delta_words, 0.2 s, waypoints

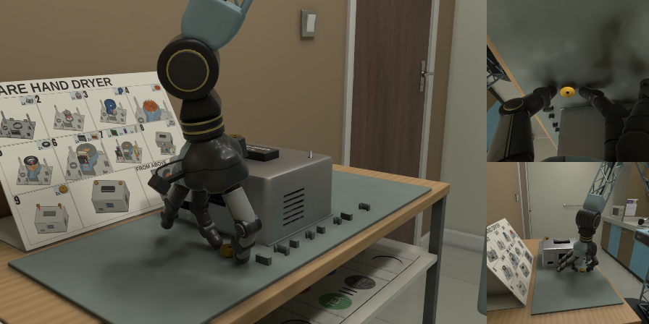R -27 306 739, 16 98 13, -63 0 77, 40, tips 0 -32 176, 30 124 157, 0 31 178, -30 124 157. Camera 339, 0 24 97, 100 1 0

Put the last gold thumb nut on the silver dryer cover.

R down 3 tipaway 0 close 17t500505500i500499501m500495500r500500500
